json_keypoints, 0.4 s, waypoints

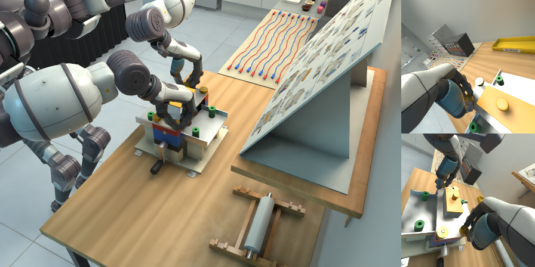R 741 -104 973, 3 1 -100, 55 83 2, 2, tips 14 52 148, 31 81 155, 8 67 150. L 668 91 973, 0 1 -100, -51 -86 -1, 15, tips 21 -39 153, 33 -75 154, 8 -74 154. Base. Camera 1121 -715 1607, -32 65 -68, 89 45 1
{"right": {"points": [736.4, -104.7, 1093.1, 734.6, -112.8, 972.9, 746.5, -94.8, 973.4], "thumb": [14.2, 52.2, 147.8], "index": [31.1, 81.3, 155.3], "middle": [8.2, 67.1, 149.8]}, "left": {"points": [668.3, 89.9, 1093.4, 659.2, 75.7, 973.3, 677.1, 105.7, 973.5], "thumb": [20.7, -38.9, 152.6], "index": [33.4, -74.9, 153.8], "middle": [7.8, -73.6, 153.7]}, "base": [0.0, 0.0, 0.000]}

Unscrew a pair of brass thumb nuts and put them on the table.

{"right": {"points": [727.5, -98.8, 1093.2, 715.2, -118.1, 972.9, 742.6, -77.7, 973.6], "thumb": [22.2, 32.0, 153.6], "index": [32.5, 82.4, 154.3], "middle": [9.1, 81.7, 154.1]}, "left": {"points": [668.5, 91.4, 1093.8, 658.3, 76.7, 973.7, 678.6, 108.3, 974.0], "thumb": [20.8, -37.5, 152.8], "index": [34.0, -76.7, 153.8], "middle": [7.8, -74.6, 153.7]}, "base": [-0.3, 0.1, 0.000]}
